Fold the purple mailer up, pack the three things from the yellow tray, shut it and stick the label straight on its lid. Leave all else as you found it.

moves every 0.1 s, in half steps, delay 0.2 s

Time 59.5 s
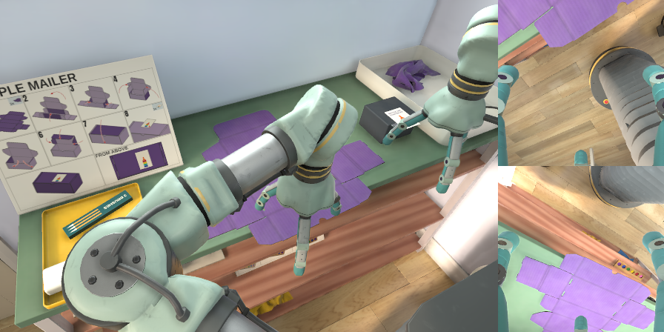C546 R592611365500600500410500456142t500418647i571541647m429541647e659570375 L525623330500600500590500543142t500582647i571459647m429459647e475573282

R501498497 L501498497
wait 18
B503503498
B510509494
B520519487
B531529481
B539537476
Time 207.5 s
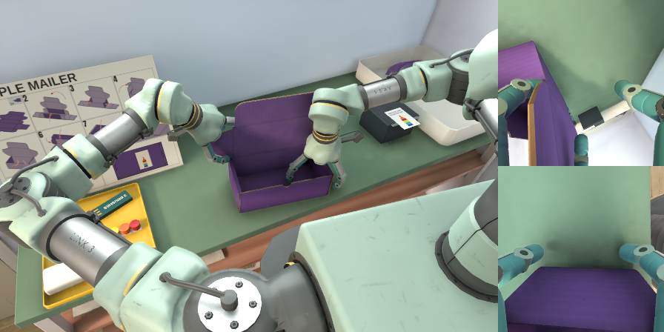C546 R550660397507599512472513405110t500446646i548528647m430540643e614584393 L491634402551575542444492582086t500550647i545474647m456475647e422598320

Rt500499500m536481504 L500498488503500501500m502500499
Rm538480503 L494498469i490504499
Rm536482501 L481496442i491504499m501499500
Rm533483499 L469494419
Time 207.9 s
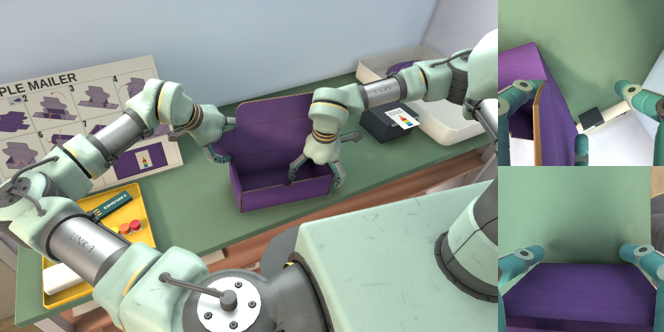C546 R549659397507599512472513405102t500447646i548528647m441534645e614584393 L492634401550576542443492582084t500550647i543475647m457476646e422598320

Rm527486499 L469488403i496504499m501497501
Rt500499500m518490499 L480484394i499504499
Rm507495501 L502482392i501504499m500495500
Rm499499502 L519482394i502504500m500494500
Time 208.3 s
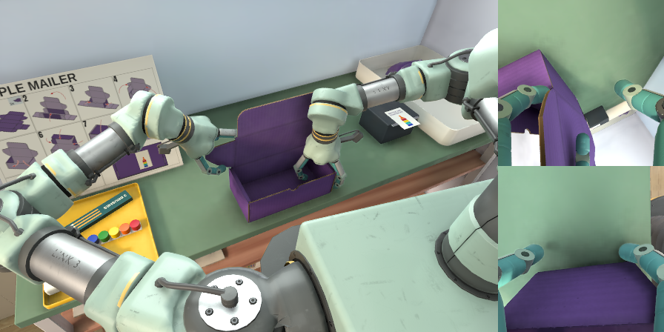C546 R550660397509599511473513405081t500446646i548528647m470520644e613584393 L488634389550575542443492582080t500550647i536473646m457478647e417597310

Rm494501503 L529484404i502505500
Rm490502503 L529486420i502506500m499494500
Rm486504504 L521490447m498494499
Ri499503500m482505504 L513494470i501508499m497492499
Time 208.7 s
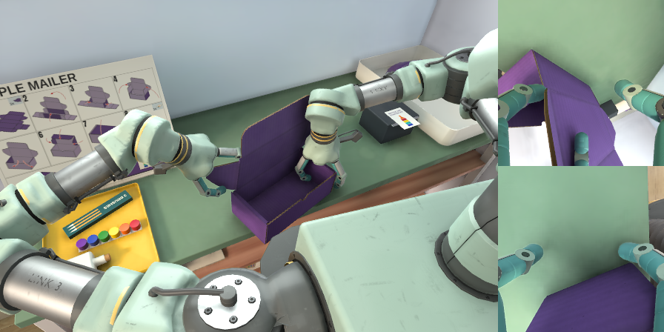C546 R550660397511599511474513404079t500445646i549526647m474521644e612584393 L490631373550575543443492581082t500550647i540471647m459477647e413596298

Rm479505504 Li501509499m496491499
Ri500504500m477505504 Lm495490499
Rm474505504 Li501508499m494489499
Rm471506503 Lm493488500
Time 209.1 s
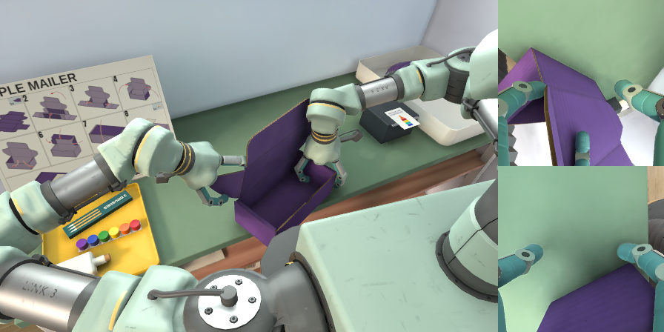C546 R550660397510599511474513404083t500445646i547526647m470525644e612584393 L492631368551575543443492581081t500550647i543474646m460479647e412596295

Rm468506502 Li501507500
Rm467507501 L503498501i500506500m493489499
Ri501502499m466506500 Lm493489499
Rm467506499 Li498505500
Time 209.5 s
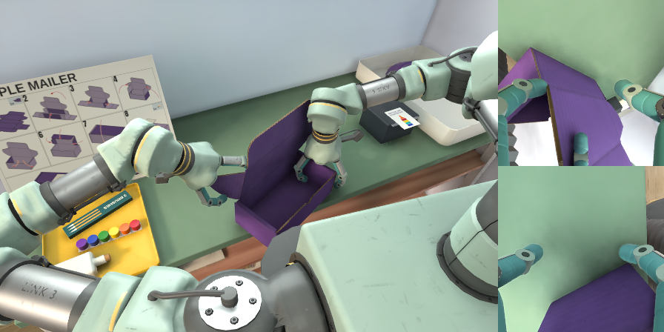C546 R550659396510599511474513404088t500445646i548528647m463526645e612583393 L492630367551575543443492582084t500550647i545476646m458475647e412596294

Rm469506498 Lm493491499
Ri500499500m472506498
Ri500498501 Li498504500m494493499
Rm480505498 Lm495494499
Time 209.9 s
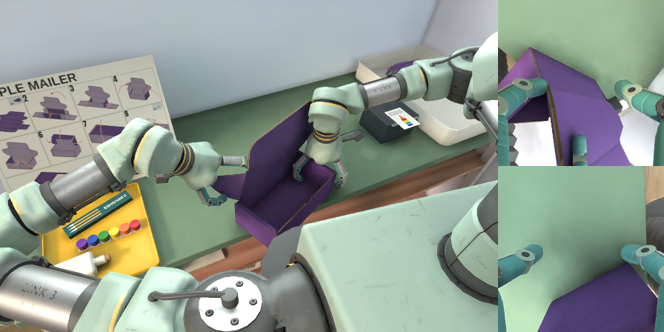C546 R550659396509599511474513404097t500445646i548530646m449527646e613583393 L492630367551575543443492582086t500550647i545476646m456473647e412596294

Rm485503499 Li497504500
Rm490501500 Lm496495499
Rm497502501 Li497503500m496496499
Rm503501502
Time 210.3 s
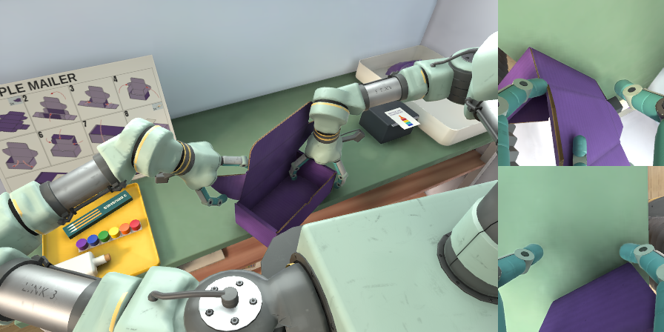C546 R550659397508599512473514405106t500445646i548528647m435529645e614584393 L492631367551575543443492582087t500550647i545476647m455472646e412596294

Rm508501503 Lm497497500
Rm512500503 Li497503500
Ri499499499m516499503
Rm519498503 Lm498498500
Rm522497504 Li497503500
Rm525496503 Lm499498500
Rm528495503
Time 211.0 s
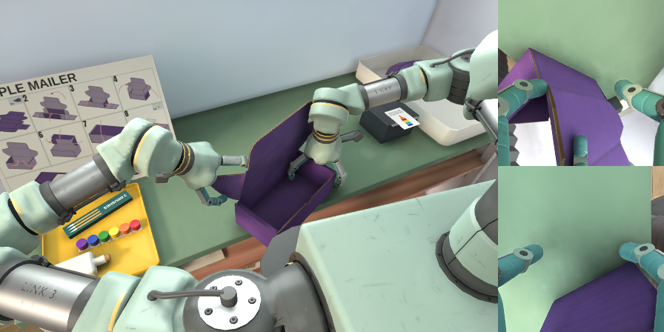C546 R550659397507599512473514405106t500445646i549527646m434530644e614584393 L492631367551575543443492582086t500550647i544475647m454473646e412596294

Ri498501501m531494503 Li497503500m500498500
Ri497501501m531491502
Rm531492501 Lm500498500
Ri496501501m530494501 Li497502499
Rm527495501 Li496502499m501498500
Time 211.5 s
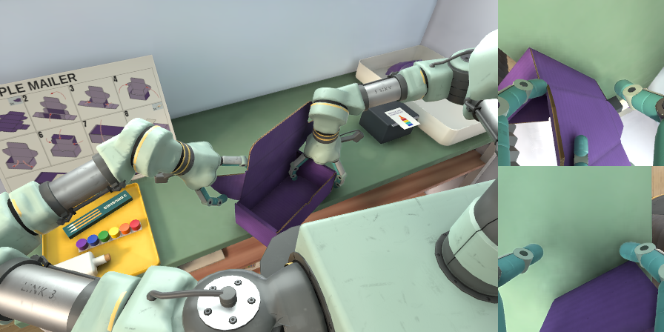C546 R549659397507599512473514405099t500445646i549527646m445528645e614584393 L492630367551575543443492582086t500550647i544475647m455474647e412596294

L500500500m501498500
L489500497
Rm512499501 L475500491
Rm507500501 L460498486
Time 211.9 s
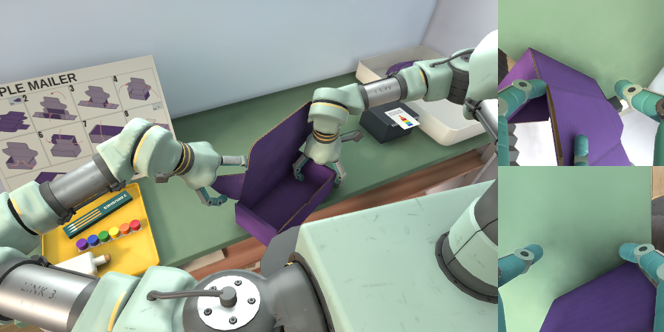C546 R550659397507599512473514405089t500445646i549528647m460525646e614584393 L492630367551575543443492582086t500550647i544475646m455475647e412596294

Rm503501502 L448494481m502498500
Rm500502502 L444490478i499503500
Rm497503503 L447482479i501500501
Rm494504503 L453472481i503498500m500501500
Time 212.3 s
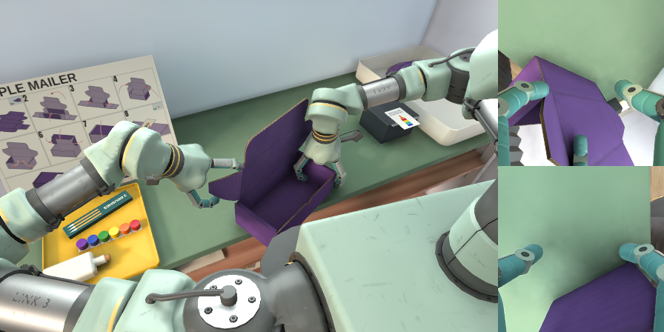C546 R550660397509599512474514405086t500445646i548528647m466524646e613584393 L486631366551575543443492582084t500550647i541476646m456473647e410594288

R507514496m492505503 L458462482i502498500m500502500
R507500496i497501500m490506503 L468450483
R507490496501500493500t500506501i494497500m499499501 L476444486i501499500m500501500
R504488495502494495500i492495500m499498500 L482440485
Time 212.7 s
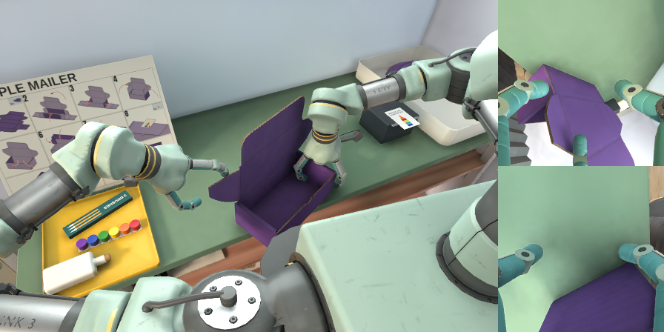C546 R550659397509599512473514405086t500445646i547528647m464524646e613584393 L477627362551575543444491582085t500550647i543476646m456474647e409591279

R502490495502488499500t500511500i493495500m499498500 L481444490496498500500
R500490496502478503500t500503499i497497499m504496499 L473460506485494502500
R502490495502472508500t500511498i487492497m516490494 L465476524471490502500e501486556
R503490496501468511500t500519496i476486493m526484486 L460490538463488502500
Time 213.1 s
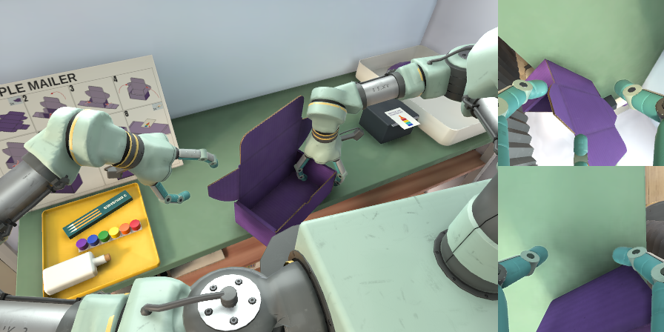C546 R550658396510599513477515404076t500454647i540523647m461523647e613582393 L472617360550575542443492582085t500550647i544475646m456474647e409587276

R503492496500468512500t500520496i476486493m523486484 L457494542458488503500
R502492495500468512500t500519495i478488491m519489485 L457494542458486503500
R501494493500468512500t500507498i492496497m506497495 L458492539458486503500
R501494490500468512500t500485503i514509495m484510501 L466492533464488502500
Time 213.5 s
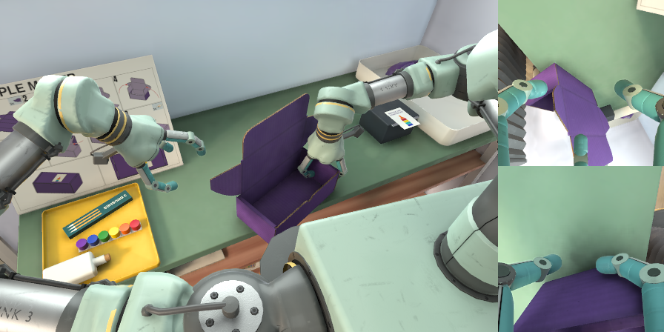C546 R550657396502599514494514401026t500473643i518510641m486508633e618582392 L465615366547583529438508578085t500550647i544475646m456474647e410585288

R500494491500468512500t500488496i516510491m481513502 L475492525473492501500
R499494489500468512500t500493491i513508493m485510501 L487494514485494502500
R499496489501470511500t500504490i501501497m498501500
R498498492t500505495i497498501m504498500
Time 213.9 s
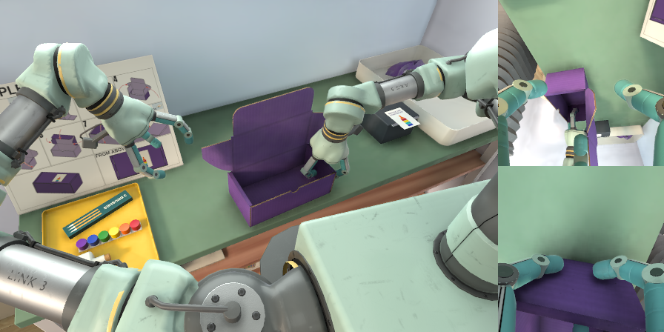C546 R550656395494599514510514401042t500467642i523513635m477513632e621582391 L460615370546588515433522571085t500550647i544475646m456474647e412583297

R499500494m505497500
R496502497i497498501m504497500
R497504499t500506499i496498500m504497500
R497506499t500506500i496498500m504497500
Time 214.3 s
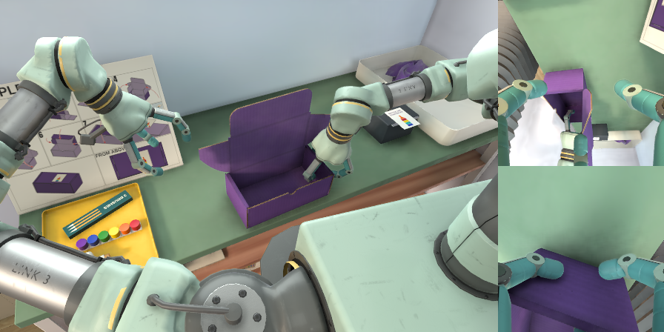C546 R549656394488598513522515404041t500472633i524514632m476514633e624583391 L459615371545588514432524570085t500550647i544475646m456474647e412582298

R499504498i496498500m504498500
R498502497t500503500i496498500m504498500
R498498497t500503500i496497500m504498500
Rt500503500i496497500m504498500
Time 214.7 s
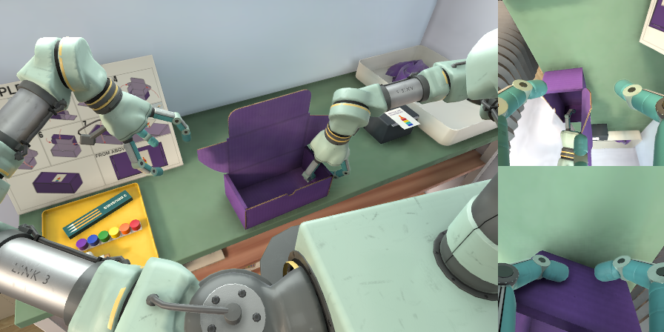C546 R548657394488598513522515404030t500477633i520512633m480511633e623584391 L459615371545588514432524570085t500550647i544475646m456474647e412582298

R499496498t500503500i496497500m504498500
R499496498t500504500i496498500m500500499
R499496498t500504500i496498500m499500500
R499496498t500505499i496498500
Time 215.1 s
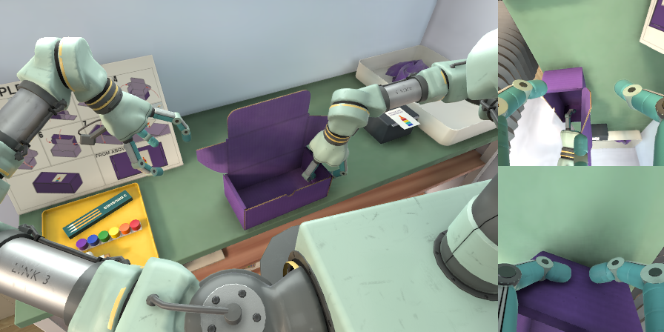C546 R547657394488598513522515404022t500480633i515508633m483510633e623584391 L459615371545588514432524570085t500550647i544475646m456474647e412582298

Rt500505499i496498500
Rt500505499
Rt500505499m501499499
Rt500503497i495497496m507495496
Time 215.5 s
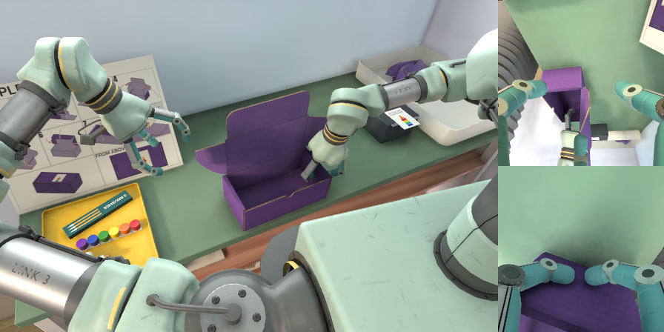C546 R547657394488598513522515404017t500485633i511506633m482511633e622584391 L459615371545588514432524570085t500550647i544475646m456474647e412582298

Rt500508493i488493489m515491489
Rt500513489i483490483m521487483
Ri486492488
Rt500511492
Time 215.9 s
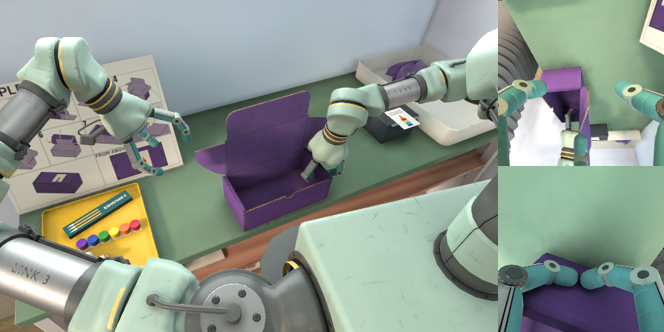C546 R547657394488598513522515404010t500487631i506503629m484510632e622584391 L459615371545588514432524570085t500550647i544475646m456474647e412582298

Rt500511494i484494488m518487485
hold
Ri484494487
Rm518487484
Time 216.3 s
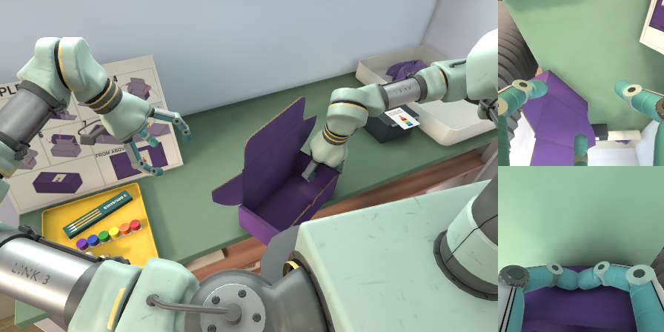C546 R547657394488598513522515404006t500490629i506500629m487510631e622584391 L459615371545588514432524570085t500550647i544475646m456474647e412582298

hold
hold
Rt500511492
hold
hold
L503496498
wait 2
R504498503500504500500
R505498504500510500500
R508498510500518500500
R509496511500524500500
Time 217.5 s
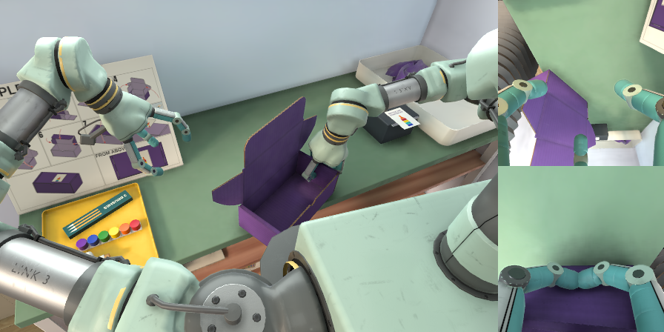C546 R547657394488598513522515404005t500491630i506500629m487510632e622584391 L459615371545588514432524570085t500550647i544475646m456474647e412582298

R510496515500528500500
R510498515500528500500
R510498515501528502500m517486484
R510498515501528502500
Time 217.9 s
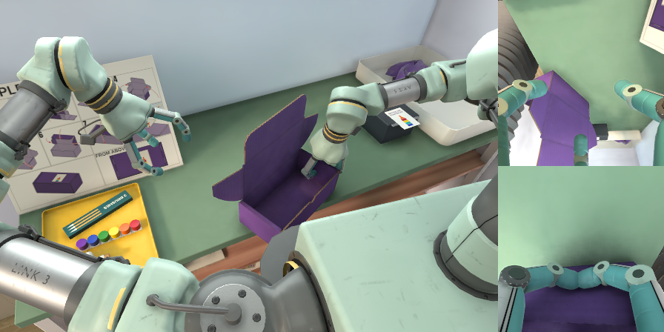C546 R548657396490599514508515401005t500491630i506500629m488511632e623584391 L459615371545588514432524570085t500550647i544475646m456474647e412582298

R509496516500530500500
R510498517502530499500i483495486m517485484
R509498516502530499500
R510498515502530499500m516484484
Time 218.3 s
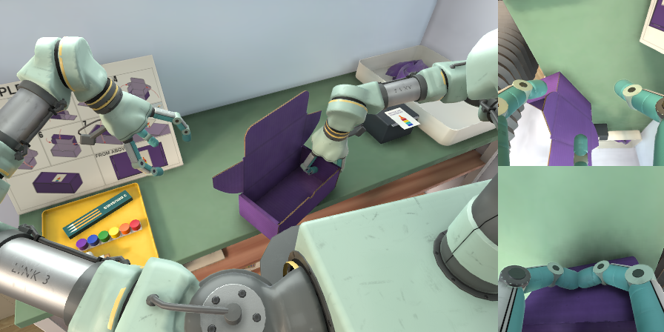C546 R549657398492598515494515401006t500491630i507499629m488511632e623585391 L459615371545588514432524570085t500550647i544475646m456474647e412582298

R510498515500530500500
R509498516500528500500
R510498513500524500500
R508498510502520499500
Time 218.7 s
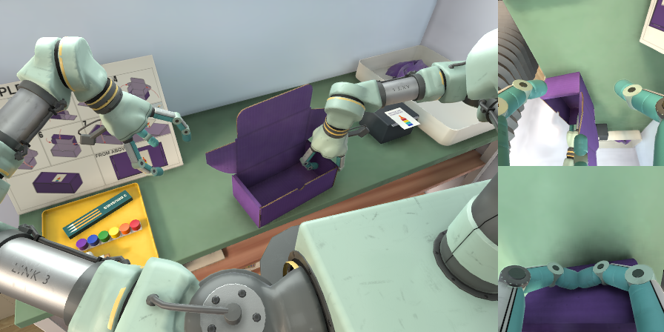C546 R551657401495598517477515404005t500491630i506500630m488511632e623585391 L459615371545588514432524570085t500550647i544475646m456474647e412582298

hold
hold
hold
hold
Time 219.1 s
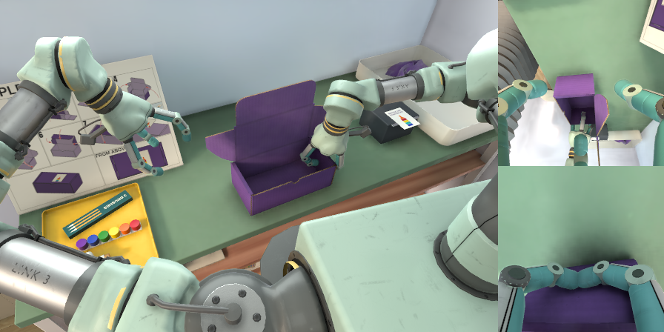C546 R552657404497598518466515407005t500491630i506500630m488511632e623586391 L459615371545588514432524570085t500550647i544475646m456474647e412582298

R502498499498500501500t500506496i491497493m509492492
Rt500500499i499500500m501500500
Rt500498500i501501500m499501500
Rt500497500i502501500m497501500
Rt500497500i503502500m496501500
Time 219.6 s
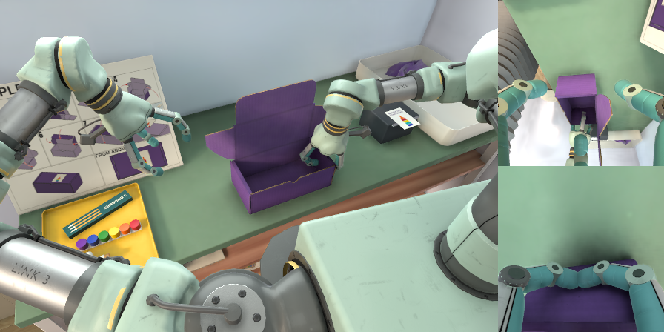C546 R552657404497599517465515407008t500489630i507500630m487512632e623586391 L459615371545588514432524570085t500550647i544475646m456474647e412582298

Rt500492501i511508501m492502500
Rt500484503i521515502m485506503
Rt500482506i523516510m480509513
Rt500480512i522515515m478511513
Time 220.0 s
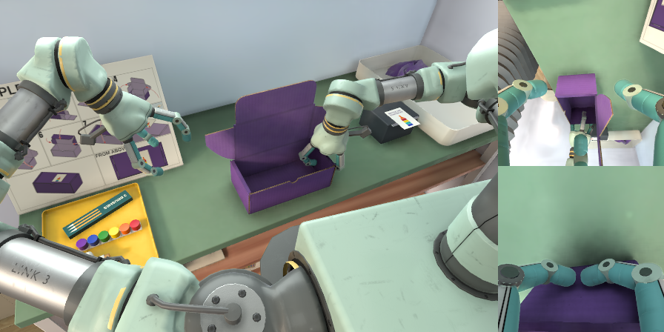C546 R552657404497599517465515407021t500483631i514505630m481514632e623586391 L459615371545588514432524570085t500550647i544475646m456474647e412582298

Rt500472513i522514513m477512509
Ri515510506m486507503
Rm494503501
hold
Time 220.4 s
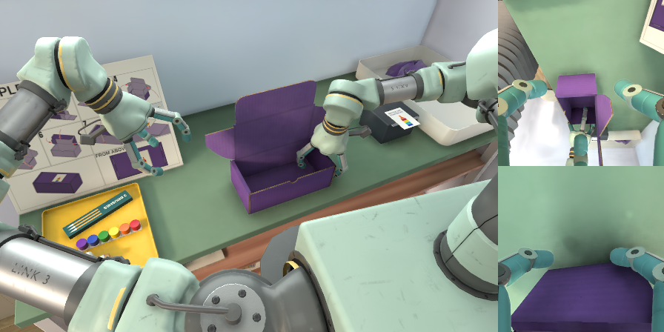C546 R552657404497599517465515407089t500449647i545525646m453528647e623586391 L459615371545588514432524570085t500550647i544475646m456474647e412582298

Ri502501500
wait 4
R503498498500496500500
R502500499499490498500
R503502498497482499500
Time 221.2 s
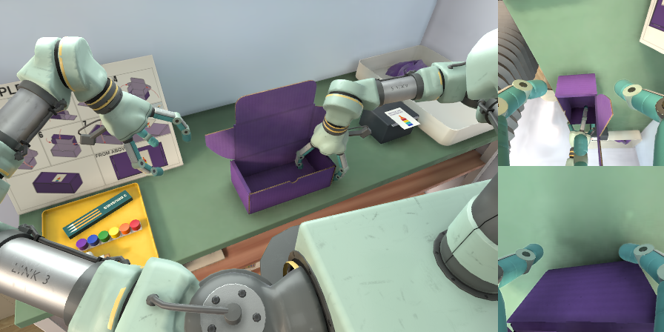C546 R552657404497599517466515407095t500445647i548527646m452528647e623586391 L459615371545588514432524570085t500550647i544475646m456474647e412582298

R504504500495476498500
R506506499495470498500
R506508499495466498500
R505506497495472498500
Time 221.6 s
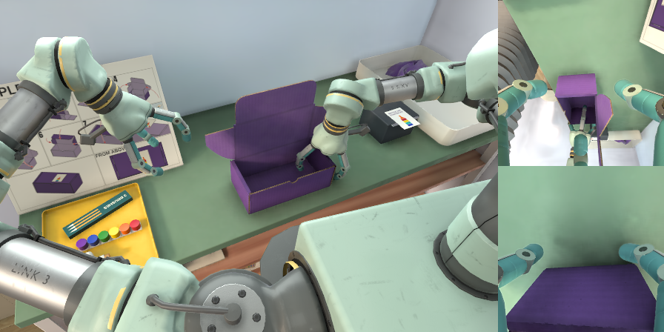C546 R552658404496599514477513403095t500445647i548527646m452528647e624586391 L459615371545588514432524570085t500550647i544475646m456474647e412582298

R503502496496482500500
R501500497
R498498497
R498494497500500500500
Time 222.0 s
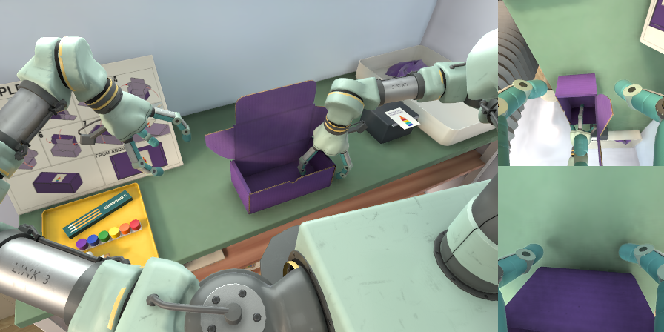C546 R552659403495599511490510401095t500445647i548527646m452528647e624586391 L459615371545588514432524570085t500550647i544475646m456474647e412582298

R498492497
R498490497
R498490497
R500490496499500498500
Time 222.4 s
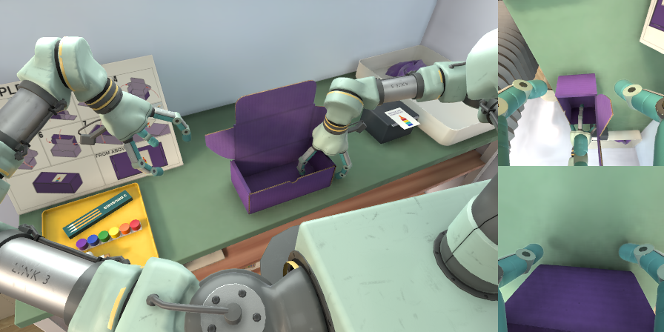C546 R552658403495599511490510401095t500445647i548527646m452528647e624586391 L459615371545588514432524570085t500550647i544475646m456474647e412582298

R500490496
R500492496 L523504492500498500500
R498492497 L557516482500490500500
R498492497 L587528479500484500500
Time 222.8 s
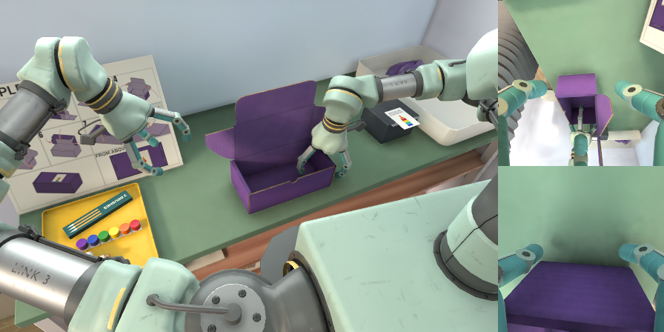C546 R551657403495599510490510401095t500445647i548527646m452528647e623585391 L459615371545588514432524570085t500550647i544475646m456474647e412582298

R498492497 L599532489500480500500
R498492497 L578524521500482500500
R498494497498500501500 L538510561
R496496497 L500500596
